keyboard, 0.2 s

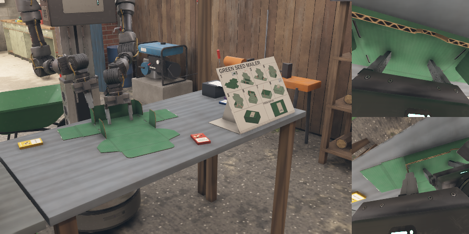R -405 483 1502, 22 96 -15, 87 -13 48, 0. L -275 557 1506, 12 97 -22, 88 0 48, 97. Base. Camera 574, -1 34 94, 100 2 0

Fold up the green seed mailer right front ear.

R> d2 f1 s5
